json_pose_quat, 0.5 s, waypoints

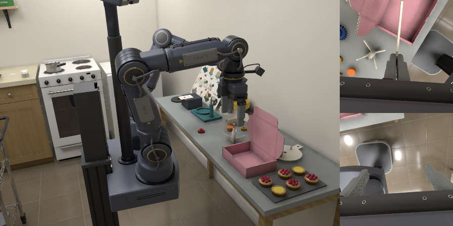R 301 -329 381, 0 0 -100, 0 -100 0, 110. L 482 63 225, 8 -15 -99, -88 -47 0, 2. Base. Camera -111 -1188 786, 21 90 -38, 97 -25 -5
{"right": {"position": [0.301, -0.329, 0.381], "rotation": [0.000, -1.000, 0.000, 0.001], "gripper": 0.110}, "left": {"position": [0.482, 0.063, 0.225], "rotation": [0.046, 0.853, -0.514, 0.073], "gripper": 0.002}, "base": [0.000, 0.000, 0.000]}

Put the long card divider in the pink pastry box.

{"right": {"position": [0.301, -0.330, 0.381]}, "left": {"position": [0.498, -0.074, 0.151], "rotation": [0.061, 0.736, -0.672, 0.064], "gripper": 0.000}}
